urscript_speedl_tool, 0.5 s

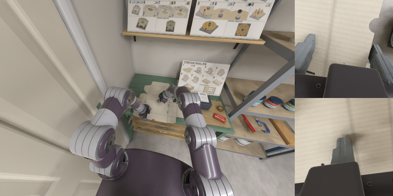R 107 713 588, -38 90 22, 22 -15 96, 0. L 12 722 449, 40 89 21, -21 31 -93, 94. Base. Camera 733, 0 75 66, 100 0 0

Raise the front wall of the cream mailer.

speedl(in_tool([-0.001, -0.001, 0.002, 0.00, 0.00, 0.00]), a=5) # right
rq_move(255) # right
speedl(in_tool([0.024, -0.067, -0.062, -0.01, 0.01, -0.02]), a=5) # left
rq_move(38) # left
set_base([0.000, 0.000, 0.000])
